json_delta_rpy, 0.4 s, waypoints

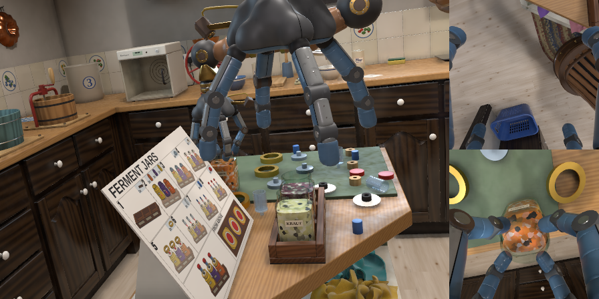R 667 -523 132, -1 0 -100, 100 9 -1, 60, tips 0 -39 177, 40 0 177, 0 40 178, -40 0 177. L 712 191 345, 0 0 -100, 0 -100 0, 195, tips 0 110 179, 110 0 179, 0 -110 179, -110 0 179. Base. Camera 912 736 491, -19 -94 -26, -96 24 -14

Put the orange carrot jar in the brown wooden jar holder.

{"right": {"position": {"x": -27.3, "y": 27.8, "z": 43.3}, "rotation": {"roll": -0.1, "pitch": -0.2, "yaw": 0.0}, "grip": 0.23, "thumb": {"thumb_x": 0.0, "thumb_y": 23.1, "thumb_z": -10.4}, "index": {"index_x": -33.1, "index_y": 0.1, "index_z": -16.3}, "middle": {"middle_x": 0.0, "middle_y": -34.9, "middle_z": -17.8}, "ring": {"ring_x": 33.8, "ring_y": 0.1, "ring_z": -16.9}}, "left": {"position": {"x": -0.3, "y": 0.1, "z": 0.0}, "rotation": {"roll": -0.1, "pitch": -0.1, "yaw": 0.0}}, "base": {"forward": -0.1, "left": -0.1, "turn_left": 0.0}}
